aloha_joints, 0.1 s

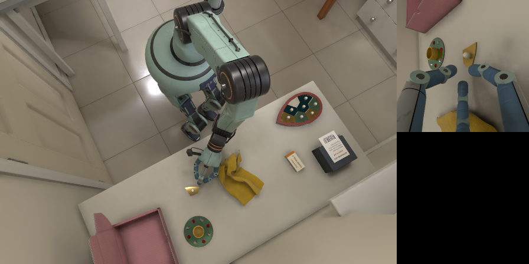R joints 31 48 130 -140 53 8, 310 -372 815, 20 -76 -61, -15 60 -79, 22, tips 0 -19 147, 17 9 146, -17 10 146. Torso joints 283. Base. Camera 365 -456 1933, -16 20 -97, 78 63 0
[0.537, 0.838, 2.276, -2.439, 0.927, 0.138, 0.16, 0.000, -0.019, 0.147, 0.017, 0.009, 0.146, -0.017, 0.010, 0.146, 0.283, 0.000, 0.000, 0.000]

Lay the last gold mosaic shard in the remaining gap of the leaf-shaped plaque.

[0.546, 0.842, 2.270, -2.448, 0.926, 0.136, 0.16, 0.000, -0.019, 0.146, 0.017, 0.009, 0.146, -0.016, 0.010, 0.146, 0.283, 0.000, 0.000, 0.000]
